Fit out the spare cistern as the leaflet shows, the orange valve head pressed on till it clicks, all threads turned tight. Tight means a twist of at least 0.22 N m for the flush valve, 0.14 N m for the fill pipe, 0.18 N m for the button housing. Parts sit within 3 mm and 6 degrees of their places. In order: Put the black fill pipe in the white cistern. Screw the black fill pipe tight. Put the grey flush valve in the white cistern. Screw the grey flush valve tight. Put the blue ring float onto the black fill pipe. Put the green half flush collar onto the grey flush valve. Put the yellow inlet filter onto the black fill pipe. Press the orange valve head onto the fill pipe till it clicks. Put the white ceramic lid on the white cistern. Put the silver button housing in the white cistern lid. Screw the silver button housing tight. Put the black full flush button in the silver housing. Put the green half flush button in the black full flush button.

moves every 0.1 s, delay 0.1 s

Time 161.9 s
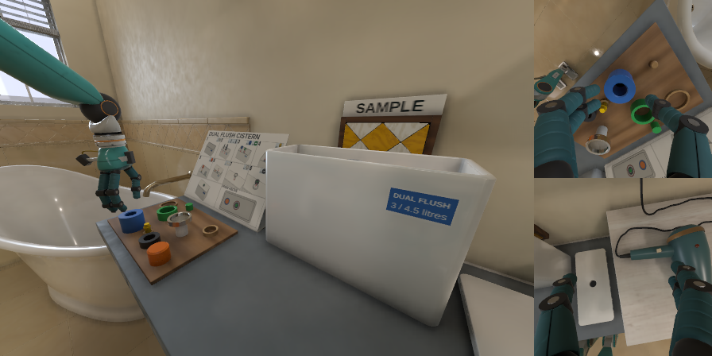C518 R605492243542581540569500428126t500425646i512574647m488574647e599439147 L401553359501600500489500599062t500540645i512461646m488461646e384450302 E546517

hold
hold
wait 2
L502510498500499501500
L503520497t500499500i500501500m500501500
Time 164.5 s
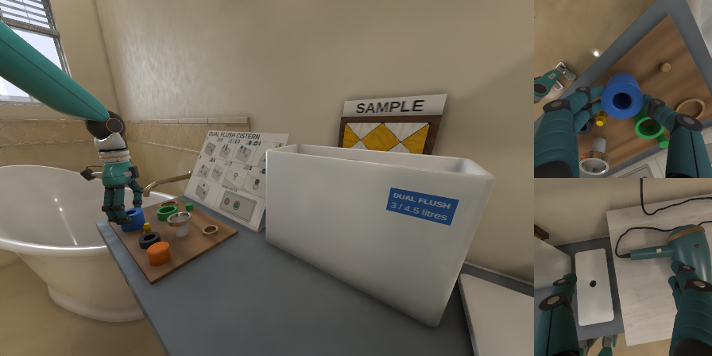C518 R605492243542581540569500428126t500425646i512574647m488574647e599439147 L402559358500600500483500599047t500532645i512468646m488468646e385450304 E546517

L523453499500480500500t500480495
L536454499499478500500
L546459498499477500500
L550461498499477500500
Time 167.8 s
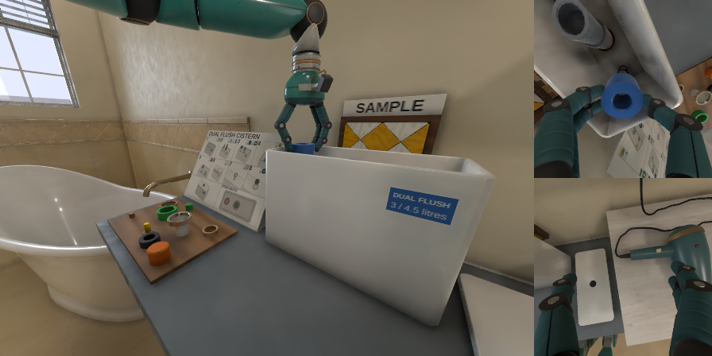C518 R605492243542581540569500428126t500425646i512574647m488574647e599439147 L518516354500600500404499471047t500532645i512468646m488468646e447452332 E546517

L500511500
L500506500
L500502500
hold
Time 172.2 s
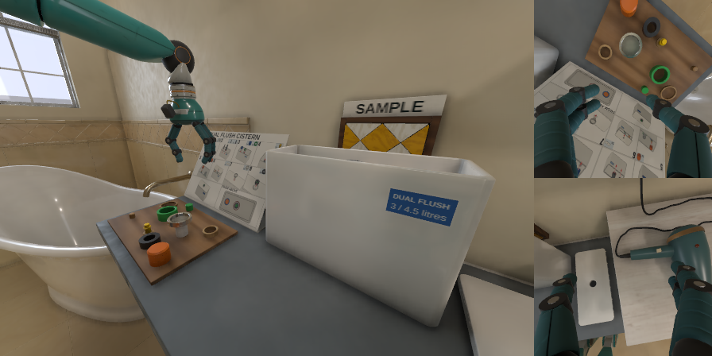C518 R605492243542581540569500428126t500425646i512574647m488574647e598439147 L441529370501600500402501519064t500541645i512460646m488460646e396451314 E546517

L453540511501507500500
L455540511501506500500
L462541510501505501500
L471541508501505501500
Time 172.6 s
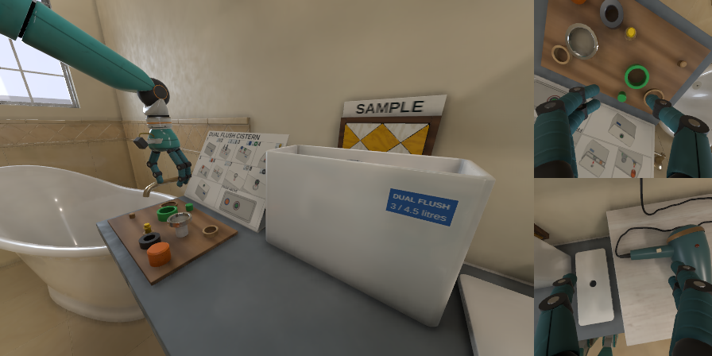C518 R605492243542581540569500428126t500425646i512574647m488574647e599439147 L421547375501600500404501528064t500541645i512460646m488460646e395454314 E546517

L483533504
L494523501
L499512500e505501503
L500504500
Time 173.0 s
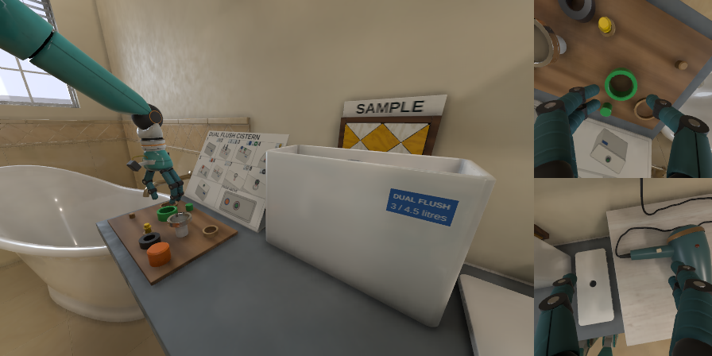C518 R605492243542581540569500428126t500425646i512574647m488574647e599439147 L417558375500600500405500530064t500541645i512460646m488460646e397457317 E546517

hold
L500500500
hold
hold
L500500500
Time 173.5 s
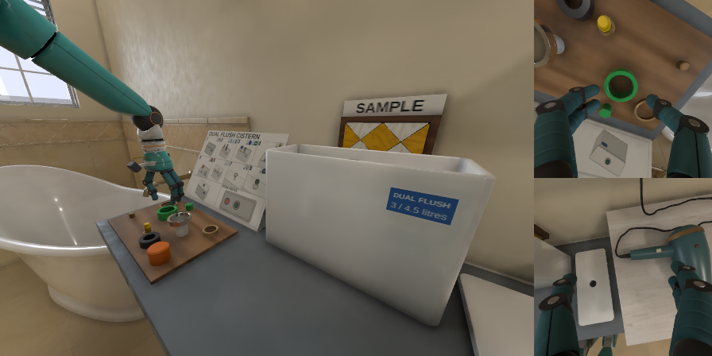C518 R605492243542581540569500428126t500425646i512574647m488574647e599439147 L417558375500600500405500530064t500541645i512460646m488460646e397456317 E546517

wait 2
L501511498
L501522497t500499500i500501500m500501500
L501525497t500495500i500504500m500503500
L501521499t500499500i500501500m500501500
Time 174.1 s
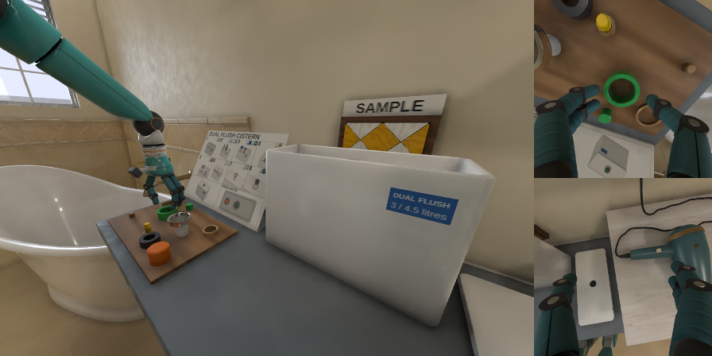C518 R605492243542581540569500428126t500425646i512574647m488574647e599439147 L417564375500600500405500530064t500541645i512460646m488460646e400459319 E546517

L501512500
L500504500
hold
Lt500496500i500504500m500504500
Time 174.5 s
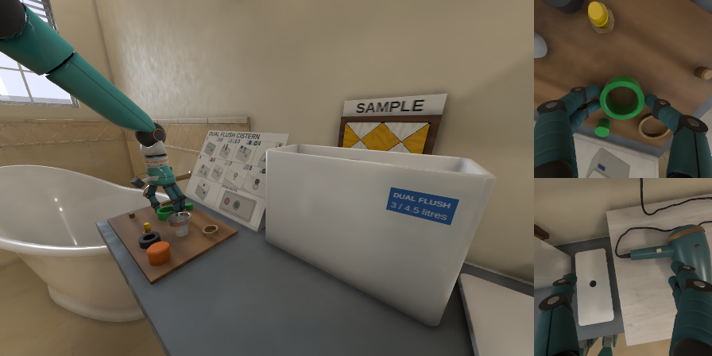C518 R605492243542581540569500428126t500425646i512574647m488574647e599439147 L417568374500600500405500530061t500540645i512461646m488461646e401461320 E546517

Lt500495500i500505500m500505500
Lt500495500
Lt500495500i500505500m500505500
Lt500500501
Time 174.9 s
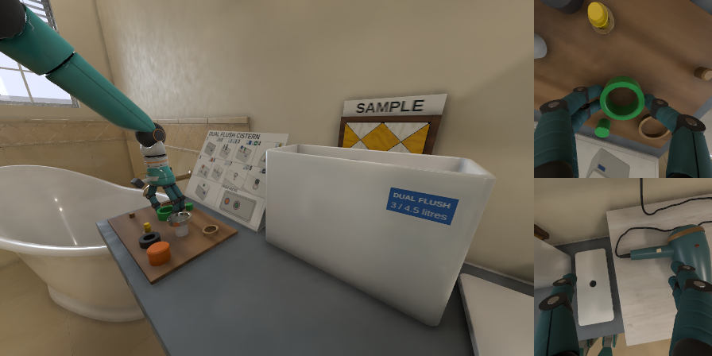C518 R605492243542581540569500428126t500425646i512574647m488574647e599439147 L417568374500600500405500530052t500535646i512466646m488466646e401461320 E546517

Lt500494499
Lt500481495i500512498m500512498
Lt500469490i500521495m500521495
Lt500468488i500524493m500524493
Lt500469489i500526493m500526493
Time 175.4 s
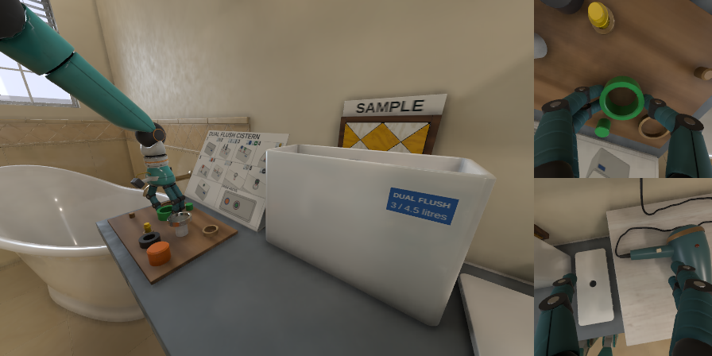C518 R605492243542581540569500428126t500425646i512574647m488574647e599439147 L417568374500600500405500530049t500532645i512467646m488467646e401461320 E546517

Lt500471490i500525494m500525494
Lt500473491i500524494m500524494
Li500523494m500523494
L500498500t500474492i500522495m500522495
L500487500500501500500t500475492
L502474499500503500500m500521495
L511462496500506500500i500521495
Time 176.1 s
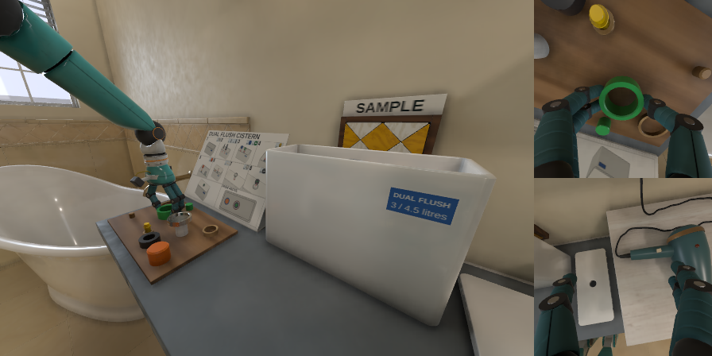C518 R605492243542581540569500428126t500425646i512574647m488574647e599439147 L417564374500600500405500531049t500532645i512467646m488467646e399458318 E546517

L522455493500507500500t500475493
L535456489500507500500
L546461487500508500500
L551463486499508500500
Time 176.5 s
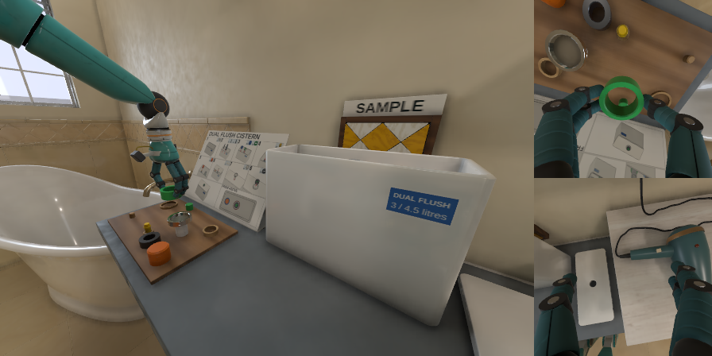C518 R605492243542581540569500428126t500425646i512574647m488574647e599439147 L430546371500600501409500542049t500533645i512467646m488467646e395452314 E546517

L551463486499508500500
L551464486499508500500
L551464486499508500500
L550464486500508500500
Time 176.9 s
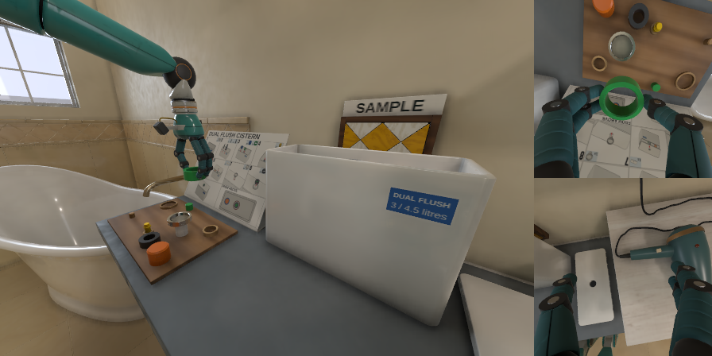C518 R605492243542581540569500428126t500425646i512574647m488574647e599439147 L452530365500600500415500552049t500533645i512467646m488467646e400451317 E546517

Re500499500 L551464486500508500500e524494513
L552466485499508500500e530492515
L554468485499508500500
L555474485500508500500
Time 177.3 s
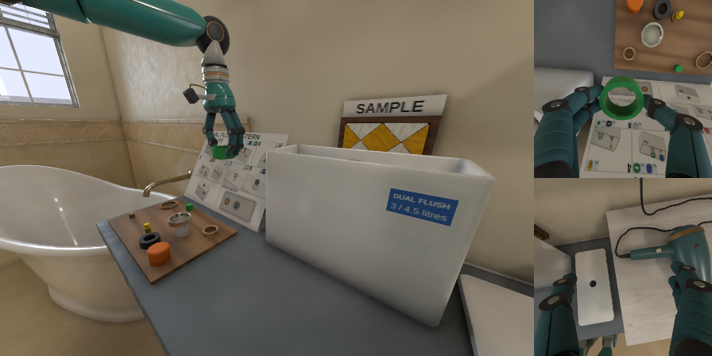C518 R605492243542581540569500428126t500425646i512574647m488574647e599439147 L475514360500600500422500562049t500533645i512467646m488467646e413449324 E546517

L557477485500508500500
L559482484500508500500
L560486483500508500500e551494509
L561491483500508500500e553494505
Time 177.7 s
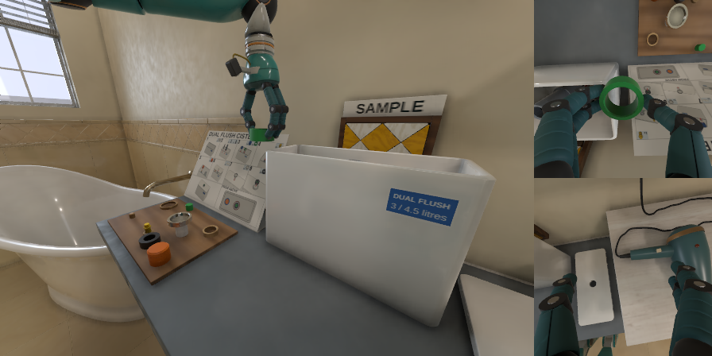C518 R605492243542581540569500428126t500425646i512574647m488574647e599439147 L501505353500600500430500572049t500533645i512467646m488467646e433447329 E546517

L561495484500508499500
L562497484500508499500
L561500484500507500500t500476493
L558501484501507500500
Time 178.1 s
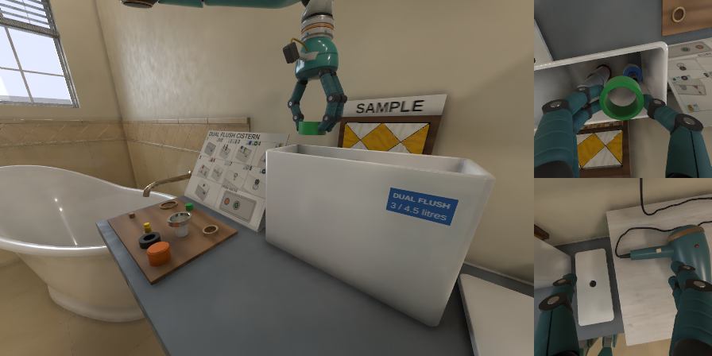C518 R605492243542581540569500428126t500425646i512574647m488574647e599439147 L529503346500600499439501579049t500533645i512467646m488467646e459448329 E546517

L551503486501507499500e549502487
L534508491501505499500
L515513496501504499500
L504511500
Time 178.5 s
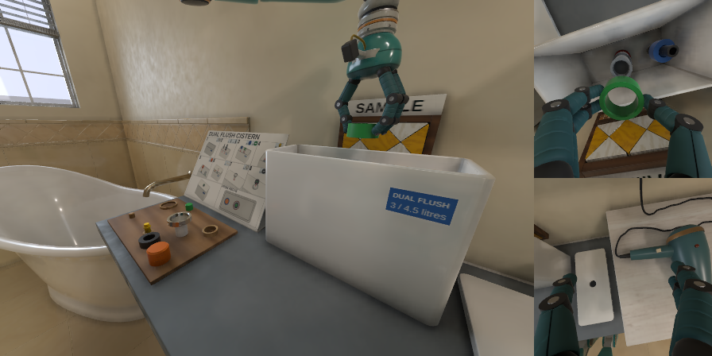C517 R605492243542581540569500428126t500425646i512574647m488574647e598439147 L547506341500600500447500585049t500533645i512467646m488467646e474450326 E546517

L501505500
L501501500
hold
hold
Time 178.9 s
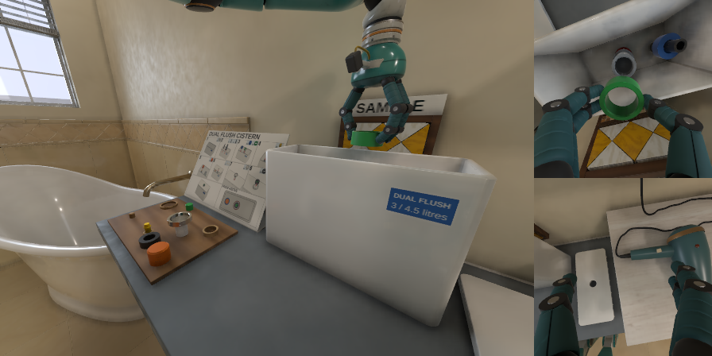C518 R605492243542581540569500428126t500425646i512574647m488574647e599439147 L548508342501600500448500585049t500533645i512467646m488467646e475450326 E546517

hold
hold
L492503495
L485507491
L482510490
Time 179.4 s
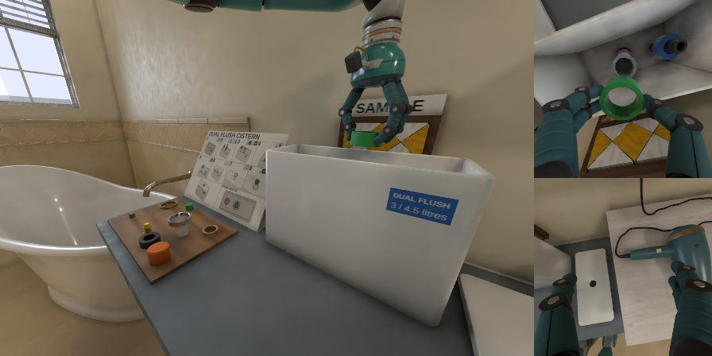C518 R605492243542581540569500428126t500425646i512574647m488574647e598439147 L546509340501600501448500585049t500533645i512467646m488467646e470450327 E546517

L483511491499501500500
L489511494
L497510498
L500510500
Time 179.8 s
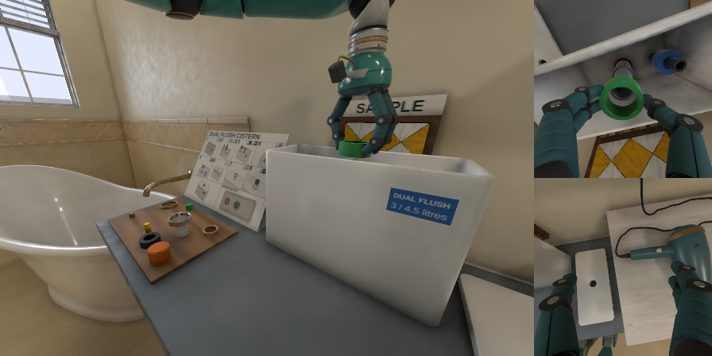C518 R605492243542581540569500428126t500425646i512574647m488574647e599439147 L540514337501600500448501586049t500533645i512467646m488467646e465452329 E546517

L500510500
L500506500
hold
hold
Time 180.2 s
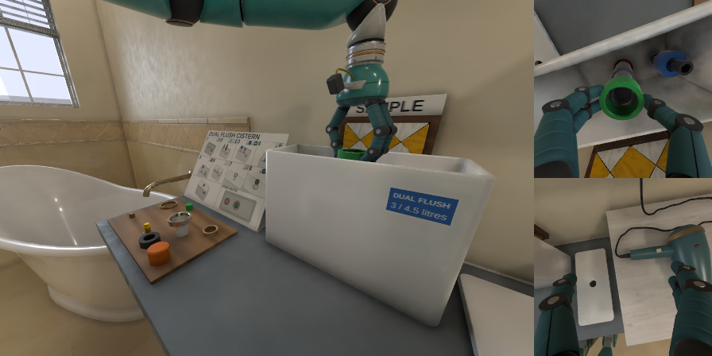C518 R605492243542581540569500428126t500425646i512574647m488574647e599439147 L540517337501600500448501586049t500533645i512467646m488467646e466453329 E546517

L500510500
L500520500e502506501
L500527500e502508501
L500527500
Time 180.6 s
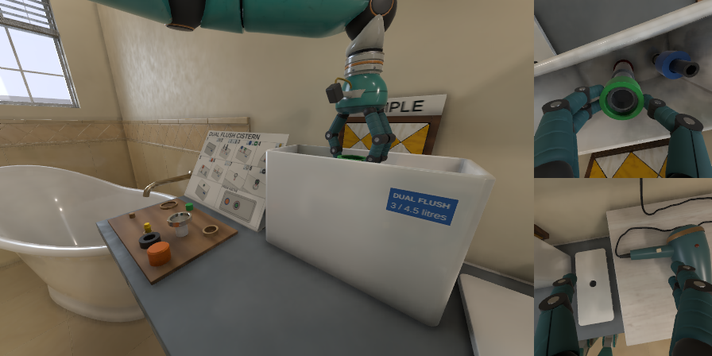C518 R605492243542581540569500428126t500425646i512574647m488574647e599439147 L540523337501600500448501586049t500533645i512467646m488467646e466456330 E546517

L500527500
L500523500
L500516501
L500510500
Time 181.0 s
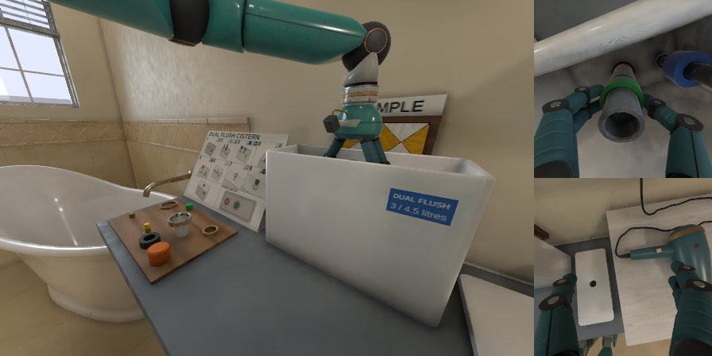C518 R605492243542582540569500428126t500425646i512574647m488574647e599439147 L540534337501600500449501586049t500533645i512467646m488467646e467461330 E546517

L500505500
L500502500
hold
hold
Lt500488497i500511498m500511498
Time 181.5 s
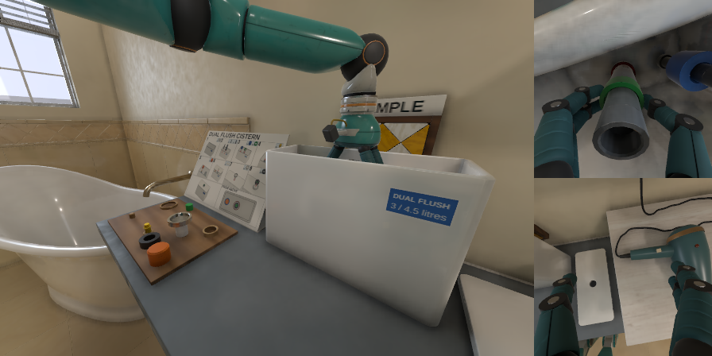C518 R605492243542581540569500428126t500425646i512574647m488574647e599439147 L540535337501600500449501586050t500534645i512467646m488467646e467462331 E546517

Lt500499500i500501500m500501500
Lt500501500i500499500m500499500
Lt500502500i500497500m500497500
Lt500503500i500496500m500496500
hold
Lt500503500
hold
L500494500500497500500
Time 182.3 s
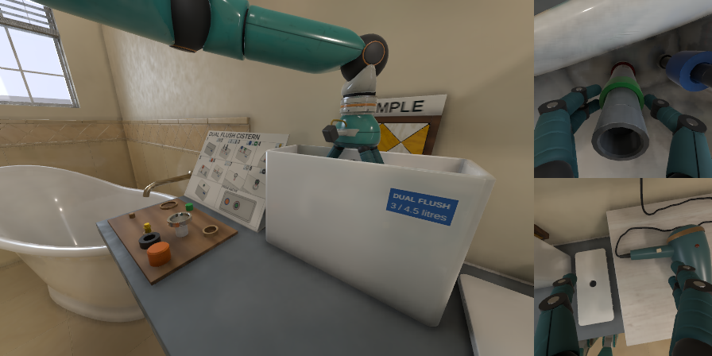C518 R605492243542581540569500428126t500425646i512574647m488574647e599439147 L540536337501600500448501586059t500538645i512462646m488462646e467462331 E546517

L500483500500494500500
L500467500500489500500
L500453499500484500500e498475496
L494446500500480500500t500492500i500508500m500508500e493472496
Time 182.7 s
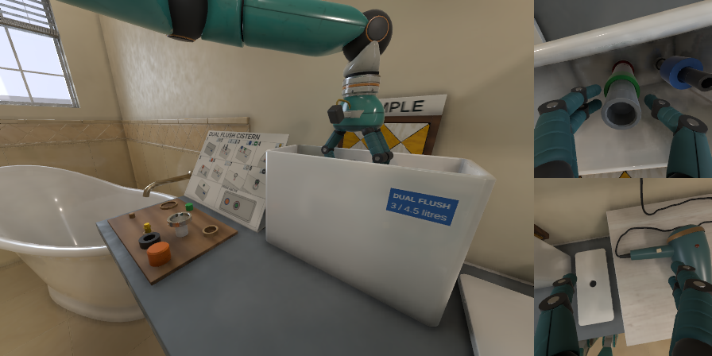C518 R605492243542581540569500428126t500425646i512574647m488574647e599439147 L540522337501600500435501576060t500539645i512462646m488462646e466455330 E546517

L483445502499477501500t500488500i500512500m500512500e484472497
L469454504499475501500t500488500i500512500m500512500
L453472506499474500500
L443486507499476500500t500492498i500506499m500506499
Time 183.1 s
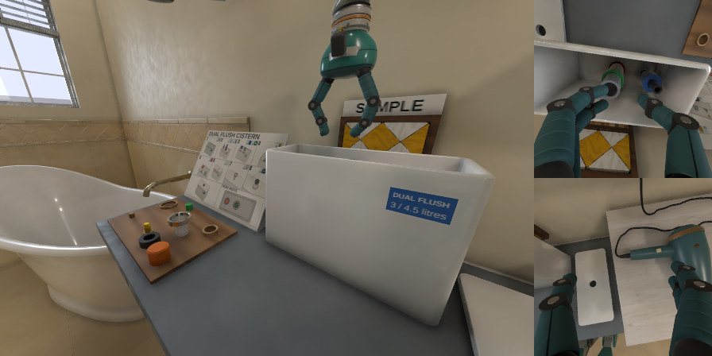C518 R605492243542581540569500428126t500425646i512574647m488574647e599439147 L527503338501600500412500547036t500527645i512474646m488474646e452445329 E546517

L439495508499478500500t500498500i500503500m500503500
L439500508499479501500t500494499i500505499m500505499
L439503508499479501500t500484495i500513497m500513497e443499490
L439506508499479501500t500498500i500502500m500502500e444500486
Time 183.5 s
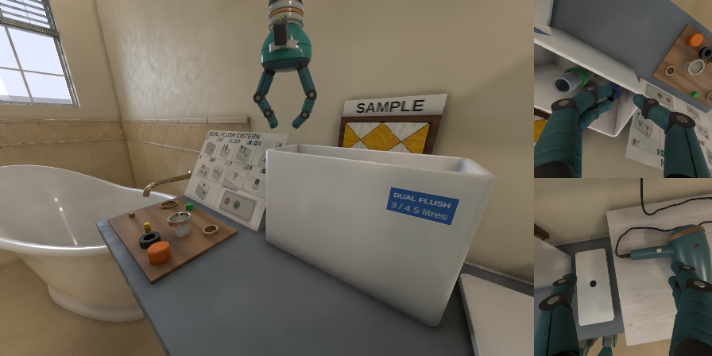C518 R605492243542581540570500428126t500425646i512574647m488574647e599439147 L500502341500600500401500515020t500518643i512481645m488481645e426444327 E546517

L440511508499479500500t500491497i500508498m500508498e447504483
L442519508499479500500t500508503i500495502m500495502
L445524508500479501500
L447531507499479501500t500508503
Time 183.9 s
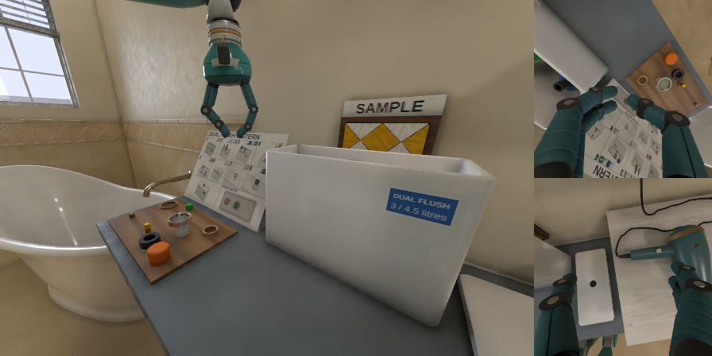C518 R605492243542581540570500428126t500425646i512574647m488574647e599439147 L474509344500600500402500482020t500519644i512481646m488481646e404447318 E546517

L449533507500479500500
L449534507500479500500
L449534507500479500500
L449535507500479500500
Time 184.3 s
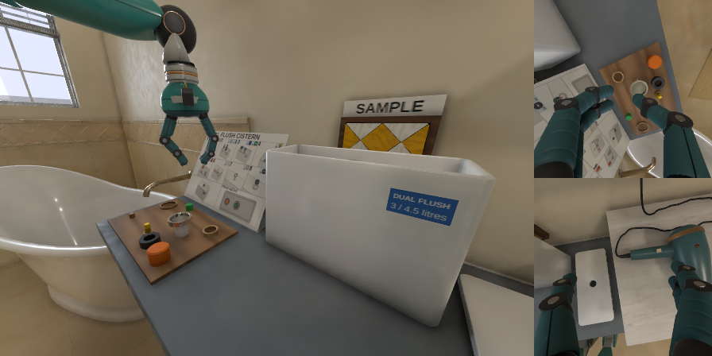C518 R605492243542581540569500428126t500425646i512574647m488574647e599439147 L451524347500600500412500452026t500522645i512479647m488479646e389449308 E546517

L449535508500480501500
L449535508500480501500e485502483
L450534507500479500500e487503485
L455535506500481500500
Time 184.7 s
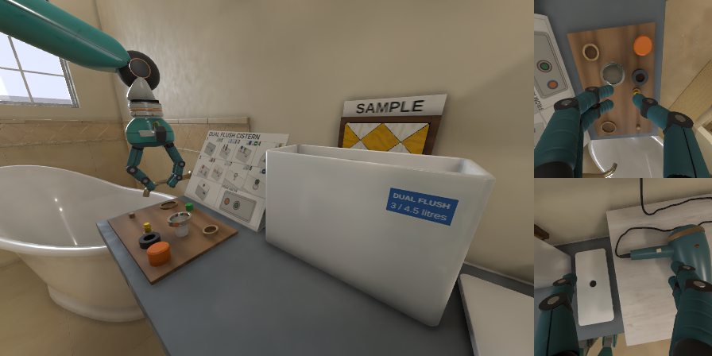C518 R605492243542582540569500428126t500425646i512574647m488574647e599439147 L428539350500600500432500427026t500522645i512479647m488479647e383450300 E546517

L462538505500484500500
L474535504500489500500
L488527502
L497517501
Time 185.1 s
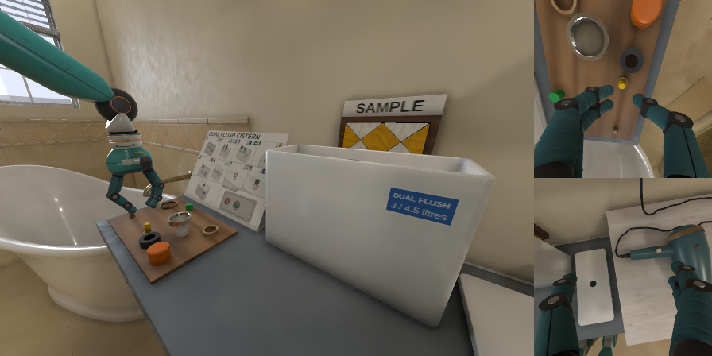C518 R605492243542581540569500428126t500425646i512574647m488574647e599439147 L416554351500600499445499416026t500522645i512479647m488479647e384450302 E546517

L500507500
L500502500
hold
hold
hold
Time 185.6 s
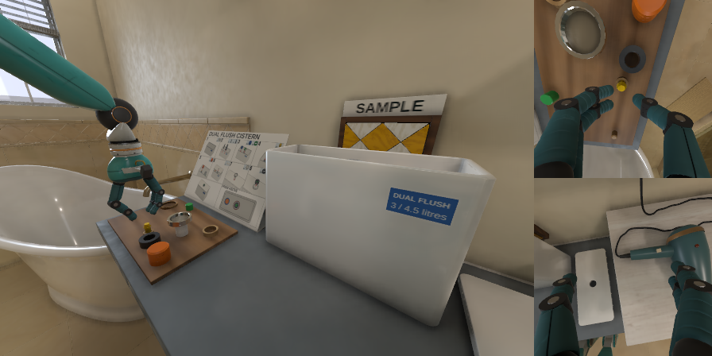C518 R605492243542581540569500428126t500425646i512574647m488574647e599439147 L416556351500600499445499417026t500522645i512479647m488479647e385450303 E546517

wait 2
L501511499501499500500
L502522498t500499500
L502525499t500496499i500503499m500503499
L501522501t500499500i500501500m500500501
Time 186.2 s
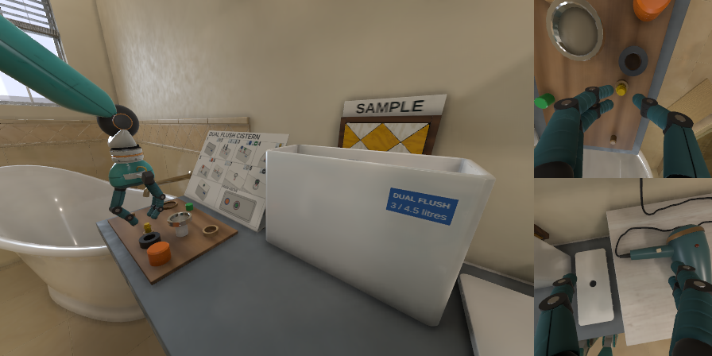C518 R605492243542581540569500428126t500425646i512574647m488574647e599439147 L417562350500600500445500416025t500522645i512479647m488479646e388452307 E546517

L500513500m500501500
hold
hold
Lt500496500i500504500m500504500
